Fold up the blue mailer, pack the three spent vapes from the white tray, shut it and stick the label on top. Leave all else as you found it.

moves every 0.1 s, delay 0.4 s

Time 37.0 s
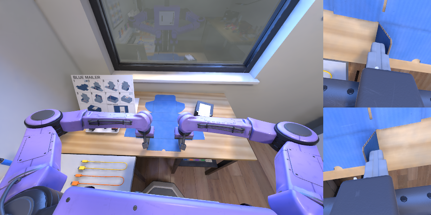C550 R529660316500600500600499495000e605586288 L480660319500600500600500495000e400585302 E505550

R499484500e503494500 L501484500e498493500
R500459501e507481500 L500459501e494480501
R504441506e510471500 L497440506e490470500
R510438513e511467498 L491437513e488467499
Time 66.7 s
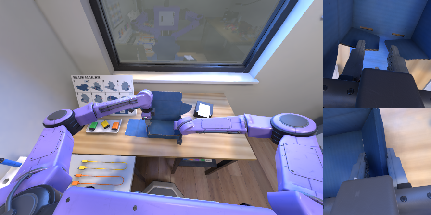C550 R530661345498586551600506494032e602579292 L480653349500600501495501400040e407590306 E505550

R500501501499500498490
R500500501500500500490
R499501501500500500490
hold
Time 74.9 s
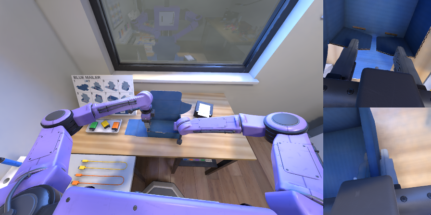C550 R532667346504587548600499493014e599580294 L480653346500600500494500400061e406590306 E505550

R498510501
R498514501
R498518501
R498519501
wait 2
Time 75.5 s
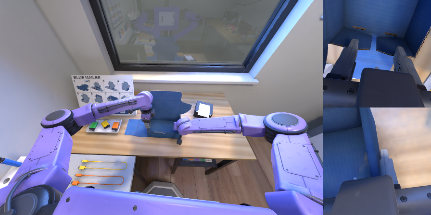C550 R532667347504587549600499493014e599580294 L480653346500600500494500400061e406590306 E505550

hold
hold
hold
R499510502e498509500 L498500501499492500500
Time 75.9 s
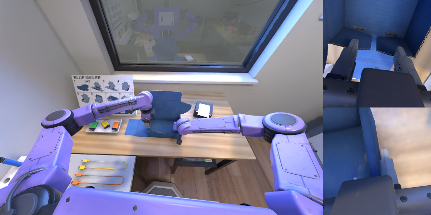C550 R532668347504587548600499493014e598580295 L480653347500600500494500400061e406590307 E505550

R499506502e501506499 L496491502499485500500
R499505502 L490486503499477500500
L483482504500474500500
L476486504500473500500e483489492
L471492504500474500460e480491489
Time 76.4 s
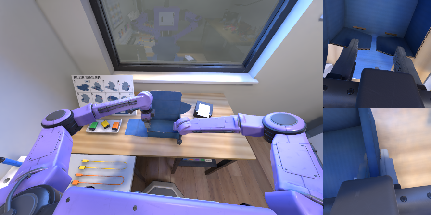C550 R532668347504588548600499493014e598580295 L479653347500600500495500400061e406590307 E505550

R499505502 L469497505499474500460e482495489
L468499506499474500460e480495487
L468500505499474501479e481495487
L468500505500473501500e482496487
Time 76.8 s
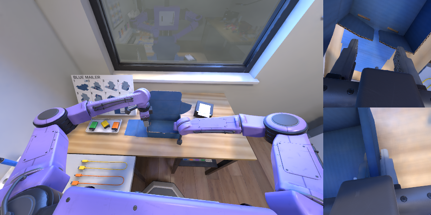C550 R532668346504588548600499493014e599580293 L476648346500600500520500402061e403586305 E505550

L468501505500473501500
L468502505500473500500
L468504505500474500500
L468507505500474500500
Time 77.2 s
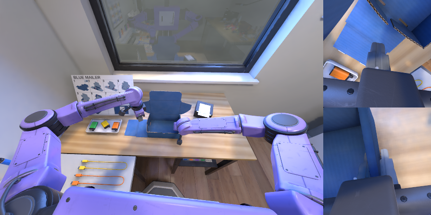C550 R532668346504588548600499494014e599580293 L466647348501600499547499412000e397584301 E505550

L470510504500474500500
L471514504499473500500
L473517503499474500500e490504489
L474520503499473501500e491507489
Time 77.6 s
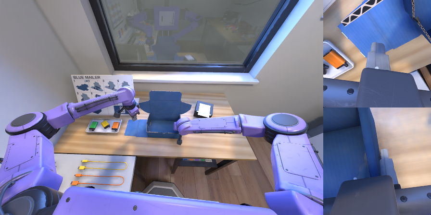C550 R532668346504588548600499494014e599580293 L456647349500600499570499429000e391583297 E505550

L475521502500474501500e491506489
L475522502500474501500e492505490
L475522501500474500500
L476521502500475500500
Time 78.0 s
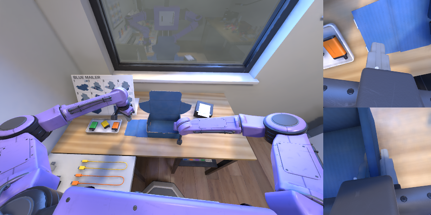C550 R532668346504588548600499494014e599580293 L447651350501600499587499451000e387582293 E505550

L483516502500481500500
hold
L496504501
hold
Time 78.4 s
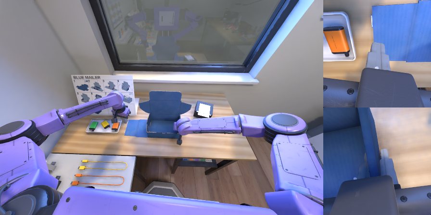C550 R532668346504588548600499494014e599580293 L439658350500600499597500477000e385584290 E505550

hold
hold
hold
hold
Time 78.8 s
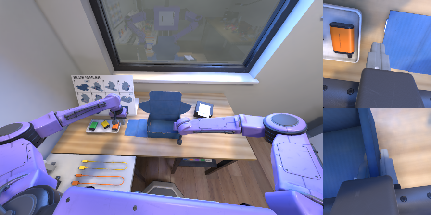C550 R532668346504588548600499494014e599580293 L435661351500600499600500494000e384585288 E505550

L500501502
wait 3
L500501501
hold
hold
L500516499500499500500
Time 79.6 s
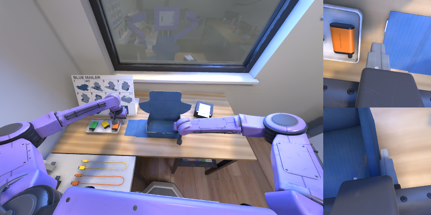C550 R532668346504588548600499494014e599580293 L435661351500600499600500494000e384585289 E505550

L501529497501499500500
L501536497
L501530498501499500500
L503519500
L505509501e504507503
L505501501
L503495500
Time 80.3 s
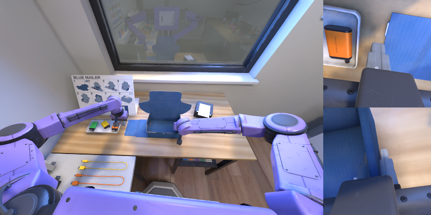C550 R532668346504588548600499494014e599580293 L435668350500600500600500495000e385586289 E505550

L503487500
L505478500
L510469500
L517464500
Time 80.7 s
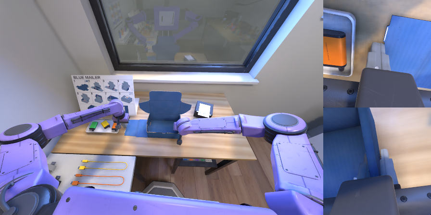C550 R532668346504588548600499494014e599580293 L436672350500600500600500495000e386588290 E505550

L525463500
L528469499e507494509
L509489500
L484511501
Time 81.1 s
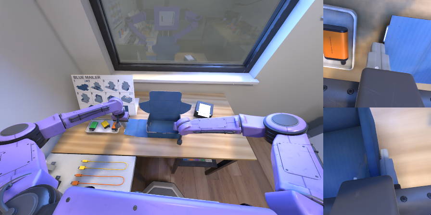C550 R532668346504588548600499494014e600580293 L437667350499600500600501495000e385586289 E505550

L472536502
L475548502
L486541501
L494525501
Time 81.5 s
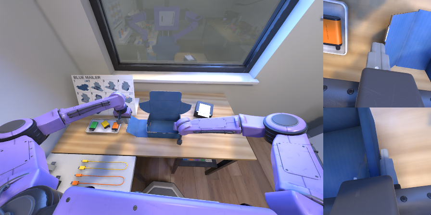C550 R532668346504588548600499494014e599581293 L443657350499600500600501495000e386584291 E505550

hold
hold
hold
hold
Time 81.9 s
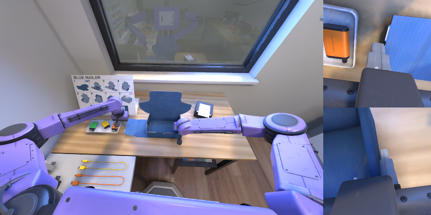C550 R532668346504588548600499494014e600581293 L436668350500600500600500495000e385587289 E505550

L505498501500500495500
L511495500499500490500
L516488500499500484500e492500490
L520481500499500481500e490500487
L525475500499500478500
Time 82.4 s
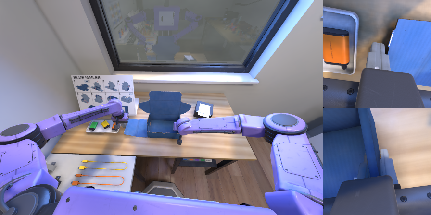C550 R532668346504588548600499494014e599580293 L435671350500600500600500495000e385587289 E505550

L531471499499500477500
L538471499499500476500
L542472499499500476500
L539472500499500477500
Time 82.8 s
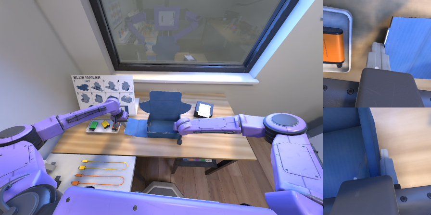C550 R532668346504588548600499494014e600581293 L438668350513599499599487495000e383587287 E505550

L536473500499500478500
L533477499499500480500
L531482500499500483520
L530489500499500487500e503508502
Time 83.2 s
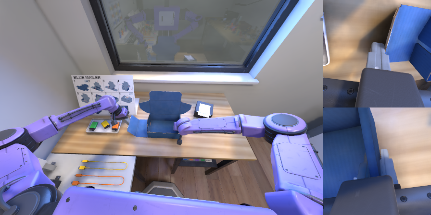C550 R532668346504588548600499494014e599581293 L448659349536593498593464495000e381587284 E505550

L529496500500500491540
L529505499500500496500
L530511499500500500534
L535514499500500503500
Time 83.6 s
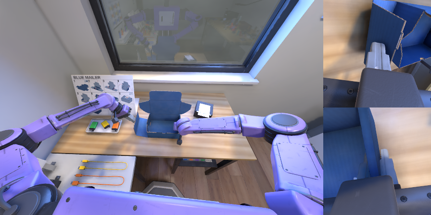C550 R532668346504588548600499494014e599581293 L459651349555583497583445496012e381587284 E505550

L541512499500500506492
L546507499500500510500e527502529
L548502499501500514485e533499533
L535502500504500519500
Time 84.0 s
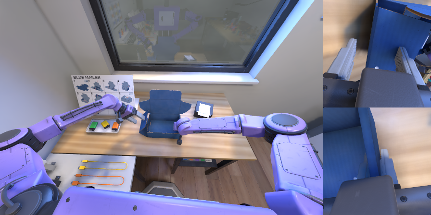C550 R532668346504588548600499494014e600580293 L467651348561579497579439496082e383589286 E505550

L519506501508499522500
L506511502512499523500
L500514502514498522494
L497516502516497522500
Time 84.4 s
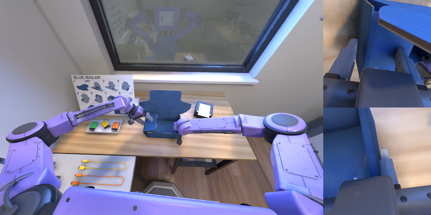C550 R532668346504588548600499494014e599580293 L481653348554584497584446496064e390590294 E505550

L496517503517497521493e515497511
L494516503519496519500e515499510
L494515503520496517490e513502508
L492514503521495514492e510506505
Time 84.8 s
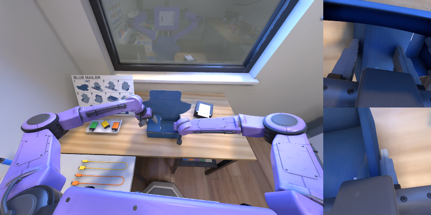C550 R532668346504588548600499494014e599581293 L485655348533594507594467493058e397587301 E505550

L493514503520496510490
L492515503518497506490
L492514502515498503492
L492512502510499501500
